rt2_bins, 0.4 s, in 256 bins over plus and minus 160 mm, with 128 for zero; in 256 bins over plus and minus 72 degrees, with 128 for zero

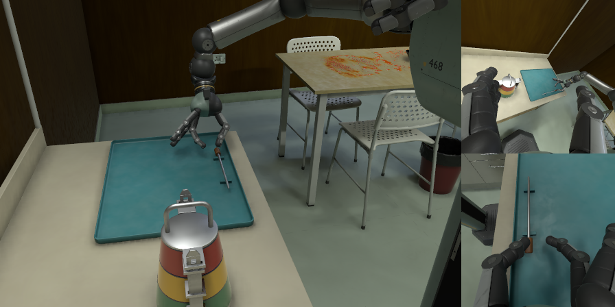R 484 -442 47, 8 69 -72, 100 -8 3, 26, tips 0 -23 145, 23 103 129, 0 21 146, -23 103 129. L 412 130 531, 66 -62 -43, -50 -79 37, 126, tips 0 76 145, 23 -74 147, 0 -74 147, -23 -74 147. Base. Camera 700 544 565, -24 -84 -48, -96 27 0

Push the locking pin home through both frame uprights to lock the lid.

0 129 130 128 128 128 128 202 128 128 128 128 128 128 128 128 128 128 128 128 128 128 128 128 128 128 0 128 128 128 128 128 128 128 128 128 128 128 128 128 128 128
